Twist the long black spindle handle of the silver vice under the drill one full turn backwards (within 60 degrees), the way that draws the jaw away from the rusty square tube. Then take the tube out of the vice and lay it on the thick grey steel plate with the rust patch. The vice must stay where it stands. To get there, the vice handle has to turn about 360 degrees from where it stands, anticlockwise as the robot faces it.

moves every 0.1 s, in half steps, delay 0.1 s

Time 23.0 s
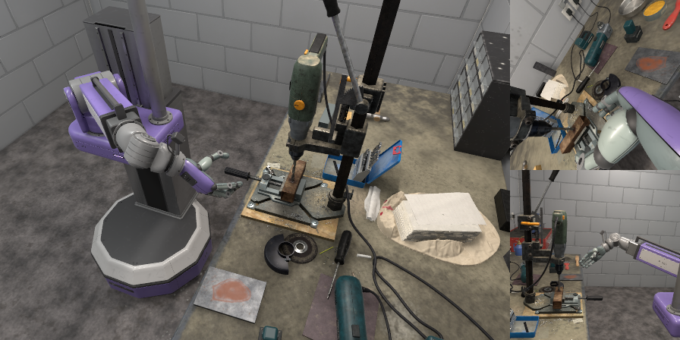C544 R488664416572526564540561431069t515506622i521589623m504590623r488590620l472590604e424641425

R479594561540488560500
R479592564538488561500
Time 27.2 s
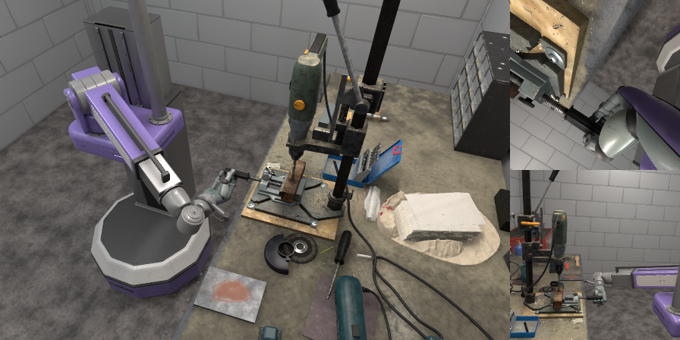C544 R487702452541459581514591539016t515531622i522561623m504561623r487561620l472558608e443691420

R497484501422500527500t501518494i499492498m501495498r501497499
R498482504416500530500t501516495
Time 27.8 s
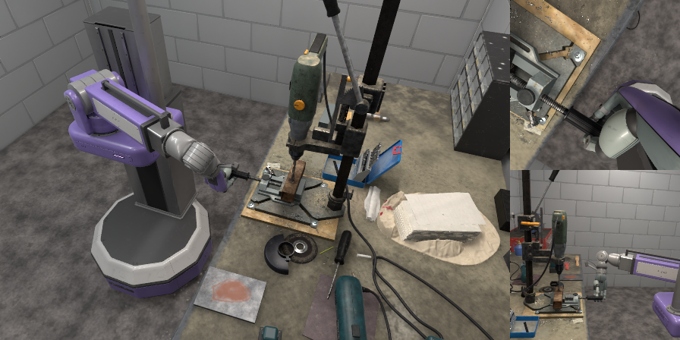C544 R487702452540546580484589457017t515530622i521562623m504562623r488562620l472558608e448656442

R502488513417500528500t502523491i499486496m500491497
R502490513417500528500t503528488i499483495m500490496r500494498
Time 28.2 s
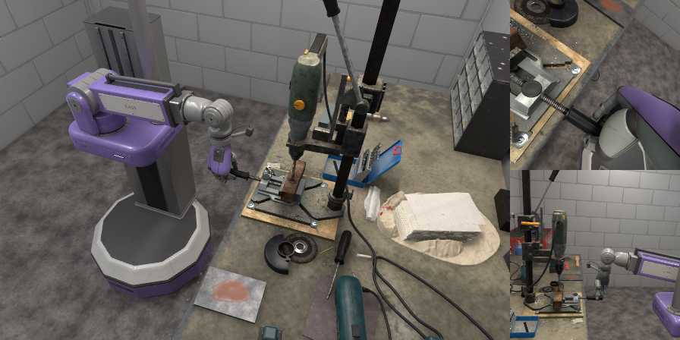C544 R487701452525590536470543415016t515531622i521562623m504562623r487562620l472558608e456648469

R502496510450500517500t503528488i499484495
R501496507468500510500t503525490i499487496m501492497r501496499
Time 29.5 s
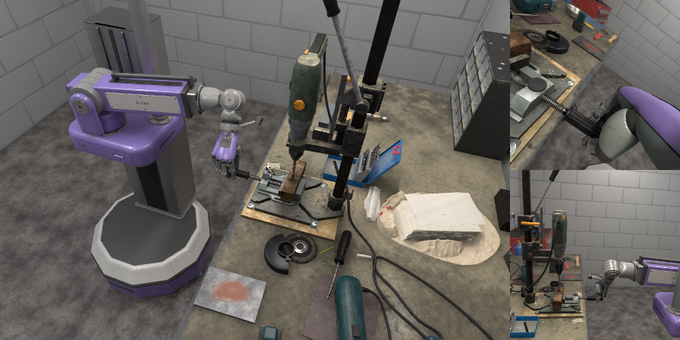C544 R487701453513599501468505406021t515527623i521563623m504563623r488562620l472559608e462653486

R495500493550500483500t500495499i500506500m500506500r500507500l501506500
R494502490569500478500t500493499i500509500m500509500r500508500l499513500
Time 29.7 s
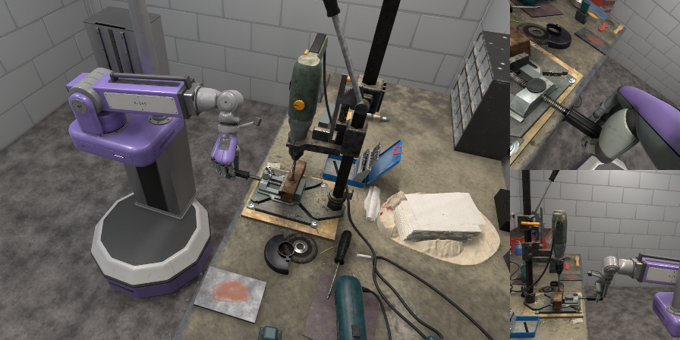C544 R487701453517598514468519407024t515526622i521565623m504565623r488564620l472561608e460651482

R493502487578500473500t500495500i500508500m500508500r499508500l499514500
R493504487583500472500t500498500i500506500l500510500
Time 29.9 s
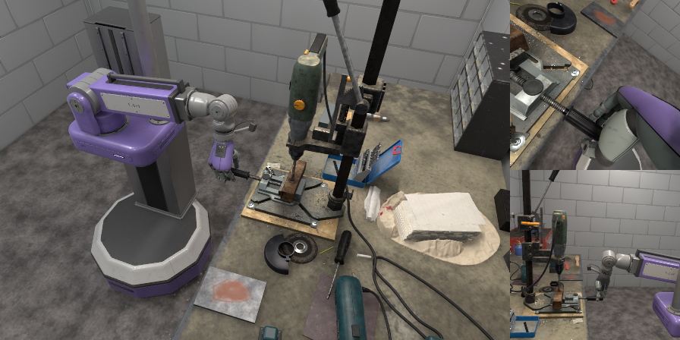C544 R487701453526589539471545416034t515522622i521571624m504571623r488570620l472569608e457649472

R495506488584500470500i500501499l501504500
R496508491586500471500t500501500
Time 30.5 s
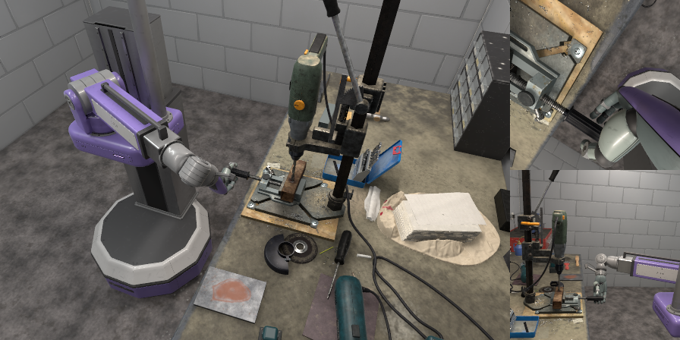C544 R487701452544513589496599488037t515521622i521573623m504574623r487574620l473576607e446664433

R497512501578500473500
R497512501567498477500
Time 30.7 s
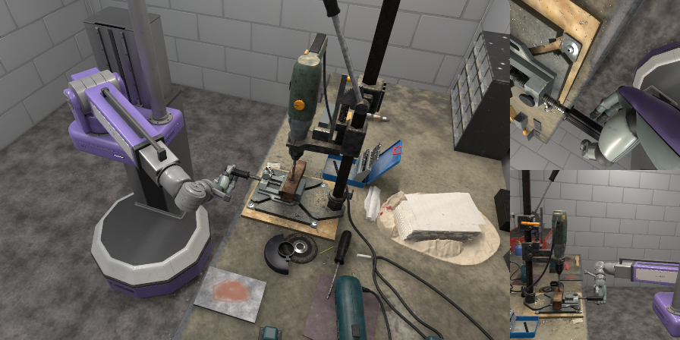C544 R487701452544481588506598518037t515521622i521573623m504574623r487574620l473576607e444676425

R498508504550498483500
R499504502532500490500
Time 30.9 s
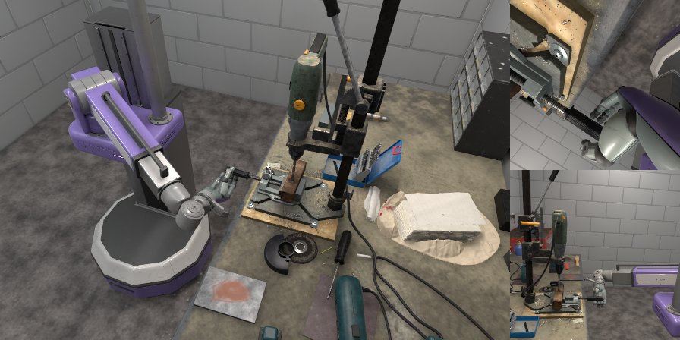C544 R487702452541458581514591540037t515521622i521573623m504574623r487574620l473576607e443689421

R497502501516500495500
hold
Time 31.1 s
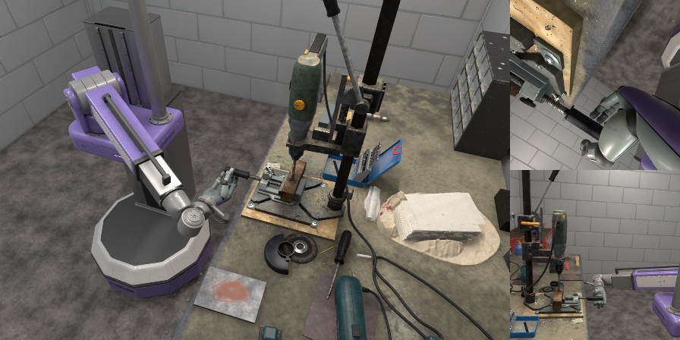C544 R487702452540449576516586548037t515521622i521573623m504574623r487574620l473576607e443695420

hold
hold
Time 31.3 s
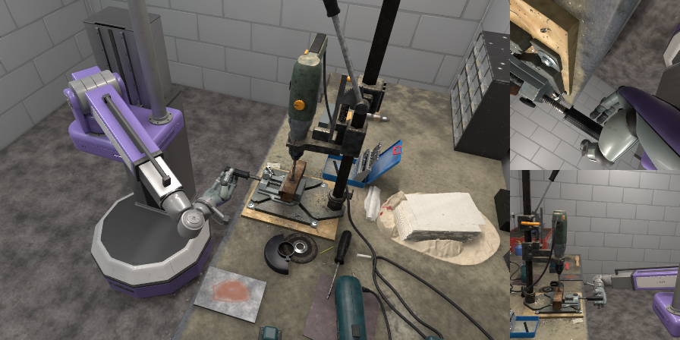C544 R487702452539448576517585549037t515521622i521573623m504574623r487574620l473576607e443697420

Rt500504500i500498500m500496500r500495500l500496500
Rt500507500i500495500m500492500r500492500l500493500
Rt500510500i500492500m500490500r500490500l500490500
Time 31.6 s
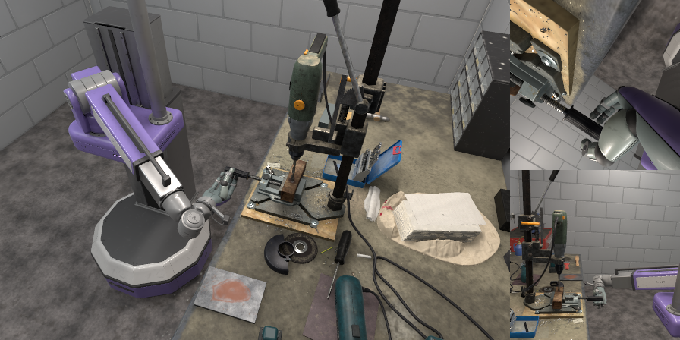C544 R487702452539449576517586549033t515523622i521572623m504571623r487571620l473573608e443697420

Rt500510500i500490500m500494500l500494500
Rt500504500i500496500m500500499r500499499l500495500
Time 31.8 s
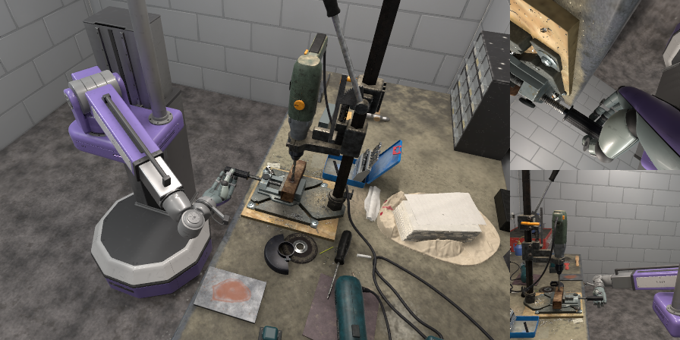C544 R487702452539449576517586549022t515529622i521567623m504566624r487566620l473567608e443697420

Rt501504499m500497499r501497499l500496500
Rt502516494i499492498m500493498r501495499
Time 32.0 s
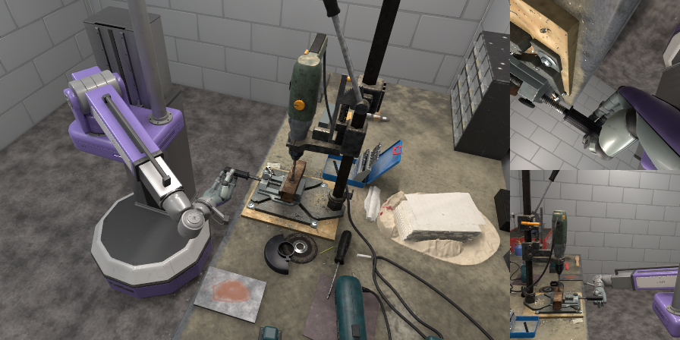C544 R487702452539449576517586549021t515530623i521566623m504566623r487566620l473565608e443697420

R499498502t504527487i499485495m501489496r501495499l500498500
R500496500492500502500t504530485i499483495m501489496r500494498
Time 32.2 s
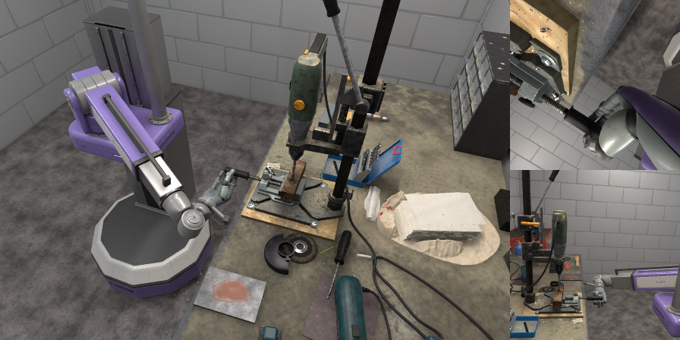C544 R487702452539449576517586549019t515532622i521565623m504565623r487565620l473562608e443697420

R498496499478500507500t504530485i499482495m500488496r500493498l500499500
R496492498458500514500m500488496r500494498l500498500
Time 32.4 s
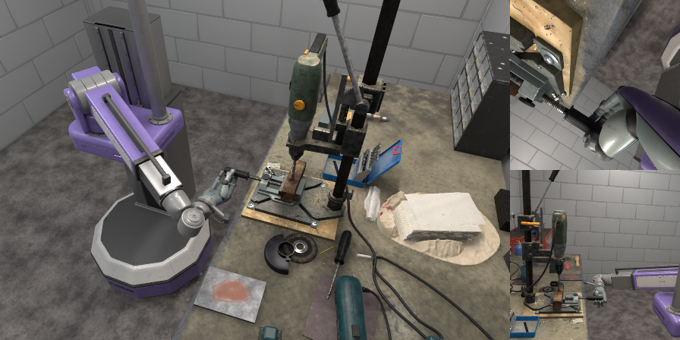C544 R487702452540452578516588545017t515532621i521565623m504565623r487565620l473562608e443695420

R496490498439500522500
R496486498425500526500i500483495
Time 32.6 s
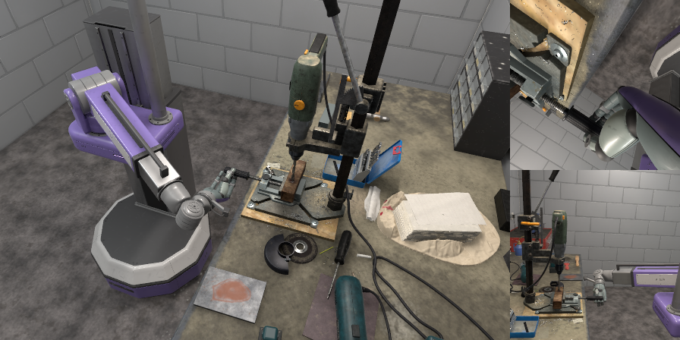C544 R487702452542470585510595529017t515532621i520564623m504564623r487564620l473561608e443688421

R497486501419500529500
R499486502418500531500t504529486i500484495m501490496r501496499
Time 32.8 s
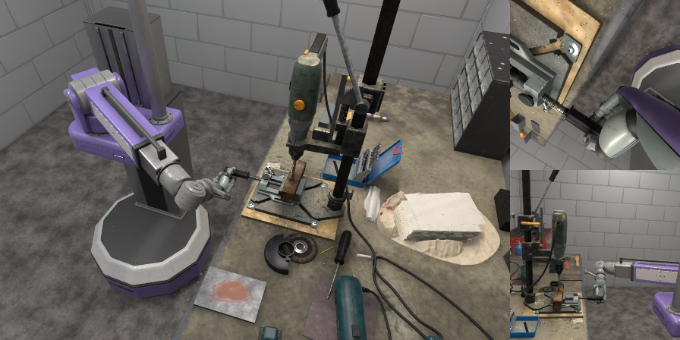C544 R487702452544499590501600501017t515532621i520564623m504564623r487564619l473560608e444675425

R500486504416500530500
R501488507417500528500t503528487i500486496
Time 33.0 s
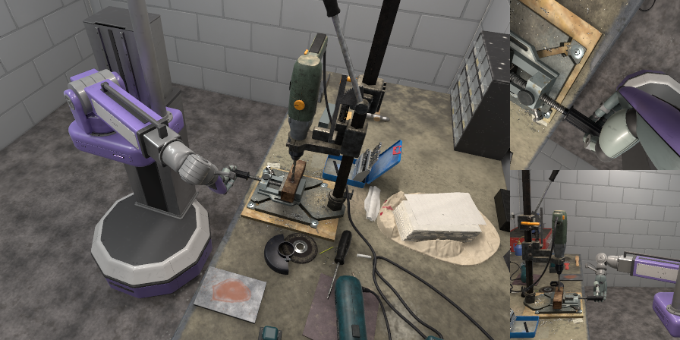C544 R487701452542531585490595471017t515531621i521563623m504563623r487564619l473560608e446663433

R502490510416500530500
R501492512416500530500t503529487
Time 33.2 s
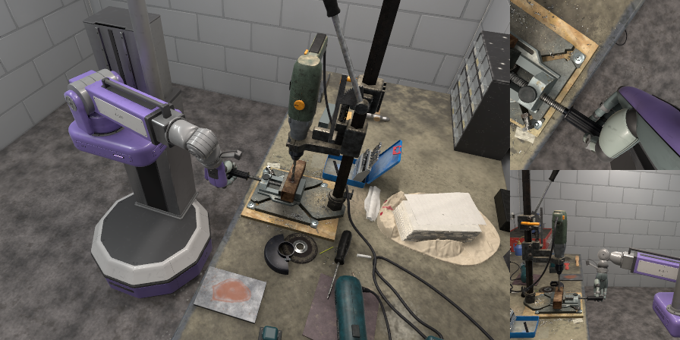C544 R487701452537559571481580444017t515531621i521563623m504563623r488564619l473560608e449654445

R502494513414500529500
R502496513420500527500
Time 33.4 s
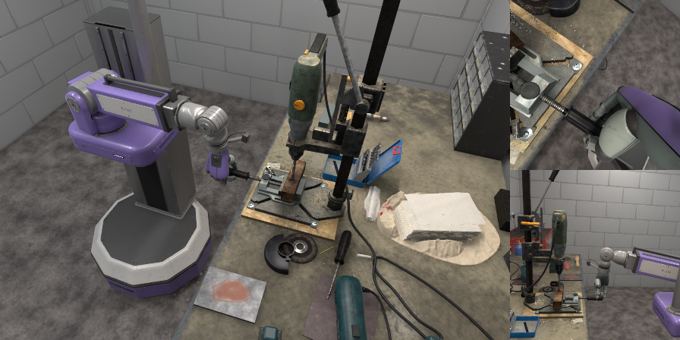C544 R487701452529582549473556422017t515531621i521563623m504563623r488564619l473560608e453649459

R502498513428502525500
R503498511442500519500
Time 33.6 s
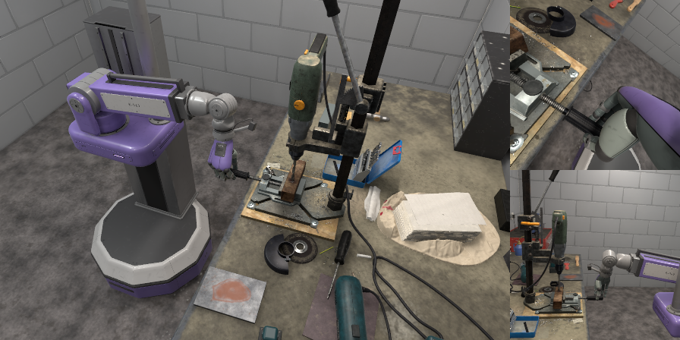C544 R487701452521595524469529410017t515531621i521564623m504563623r488564620l473560608e457648472

R502500508459500512500
R500500504476500507500
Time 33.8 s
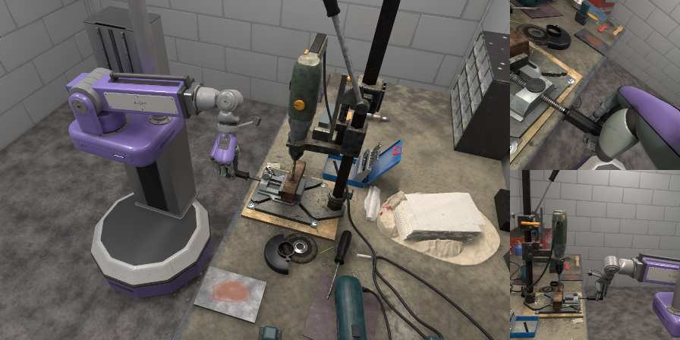C544 R487701453515599505468510406017t515532621i521564623m504564623r488564620l473560608e460651482

hold
hold
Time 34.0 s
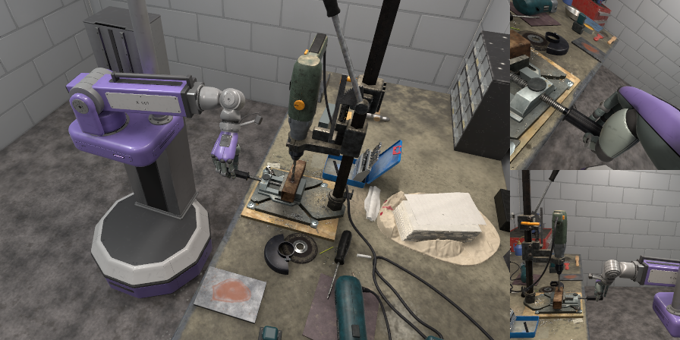C544 R487701453512599498468502405017t515532621i521564623m504564623r488564620l473560608e461653487

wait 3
R497502501
hold
hold
R498498499
hold
hold
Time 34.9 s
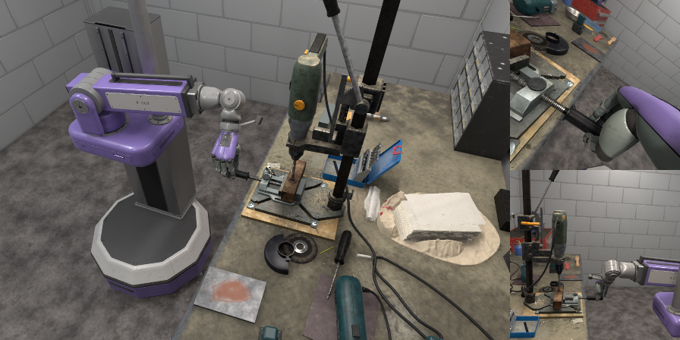C544 R487701453512599498468502405017t515532621i521564623m504564623r488564620l473560608e462653487

hold
R498500499t502518494i499490498m500494498r500497499
R497502501t500503499i500498500m500499500r500499500
R497502501503502499500t500499500i500501500m500501500r500501500l500501500
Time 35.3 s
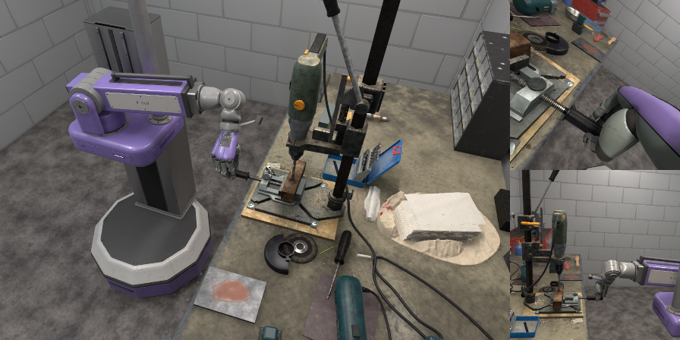C544 R487701453512599498468502405018t515531622i521564623m504564623r487565620l473560608e462653487

R498502499505502498500
R497502496516500495500t500499500i500501500m500501500r500501500l500502500
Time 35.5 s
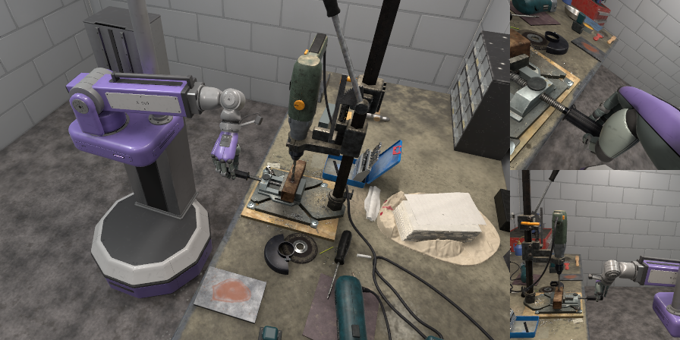C544 R487701453513599499467503406020t515530622i521566623m504565624r487565620l473560608e462653487

R496500495528500490500m500501500r500501500l500502500
R493500492550500483500t500496500i500504500m500504500r500504500l500504500
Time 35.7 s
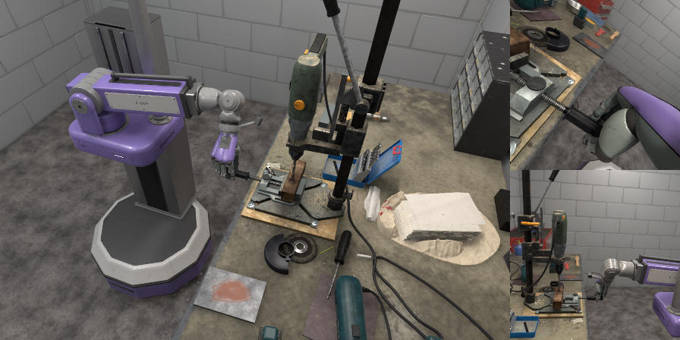C544 R487701453515599506468511406021t515530622i521566623m504566623r487566620l473562608e461653485

R492502489569500478500t500492500i500508500m500507500r500507500l500510500
R493504487579500472500t500492500i500508500m500507500r500507500l500510500
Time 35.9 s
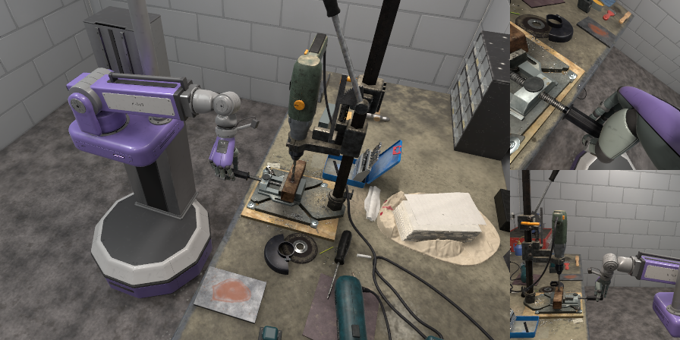C544 R487702453521594525469531410026t515528622i521568623m504568623r487568620l473564608e459650478

R495504488583500472500t500495500i500504500
R497506489584500470500m500502499l500504500
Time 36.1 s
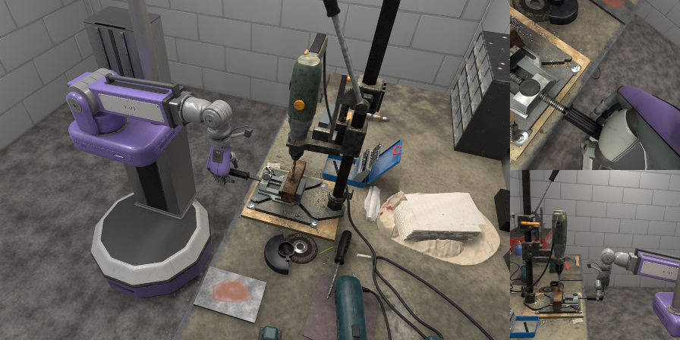C544 R487702453530581551473558423036t515522622i521574623m504573623r487573620l473572608e454649465

R496508491586500471500l500503500
R495508493586500471500
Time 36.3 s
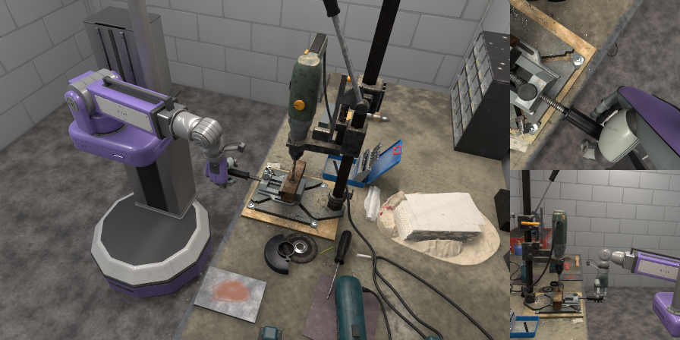C544 R487702453538558572481582445038t515521622i521574623m504574623r487574620l473574608e450651451

R495510493584500470500l500501500
R496512495587500469500l500501500
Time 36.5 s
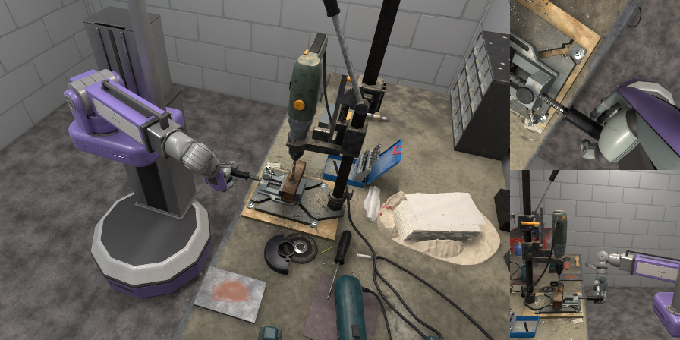C544 R487702453543529586490596473038t515521622i521574623m504574623r487574620l473575608e447659439

R496512498583498472500
R498512499575498474500t500501500
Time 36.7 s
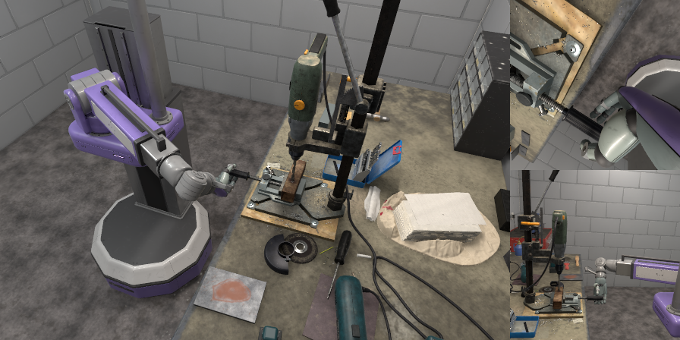C544 R487702452544496590501600504038t515521622i521574623m504574623r487574620l473576608e444670428

R499510502567500477500
R498508504550500483500
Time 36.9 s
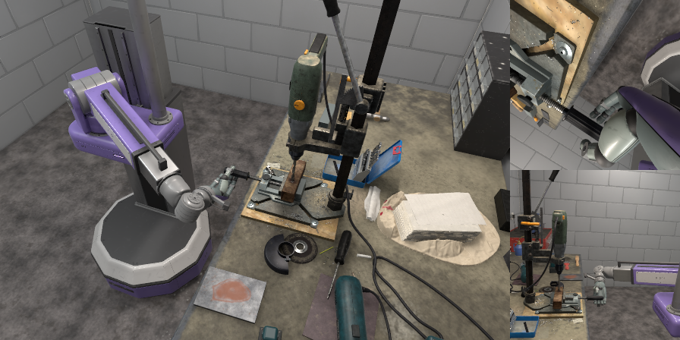C544 R487702452542468585510595530038t515521622i521574623m504574623r487574620l473576607e443683422

R497506501531500489500
R497502501516500495500
